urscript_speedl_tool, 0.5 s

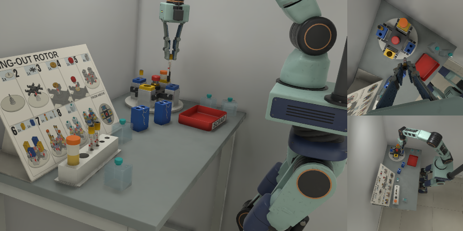R 10 240 1373, 0 100 -1, 93 0 36, 15. Base. Camera 468, 3 33 94, 100 -9 0

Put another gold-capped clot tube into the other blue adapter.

speedl(in_tool([0.078, 0.074, 0.022, 0.00, 0.00, 0.00]), a=5)
rq_move(237)
set_base([0.000, 0.000, 0.000])
